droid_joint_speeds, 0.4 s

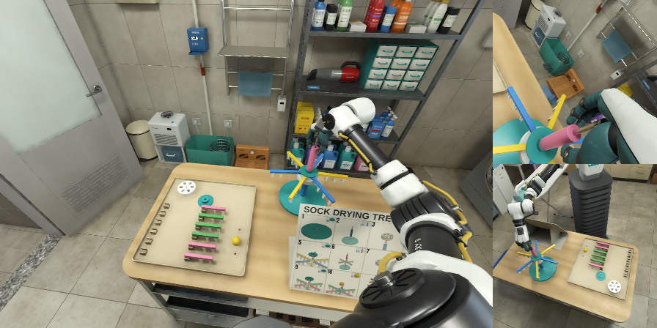R joints 19 60 85 55 -69 3, 483 -584 296, -1 -1 -100, 99 -14 -1, 28, tips 15 25 124, 24 68 125, 6 68 125, -10 41 65, -22 40 59. Torso joints 440. Base. Head -30 42. Camera 63 -49 790, 64 -37 -67, -50 -87 0

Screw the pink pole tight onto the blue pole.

[0.83, -0.25, -0.92, 0.45, -0.73, -1.96, 0.71, 0.000, 0.000, 0.000, 0.000, 0.000, 0.000, 0.000, 0.000, 0.000, 0.000, -0.002, 0.002, 0.002, -0.003, 0.002, 0.000, 0.000, 0.000, 0.000, 0.00, 0.00]
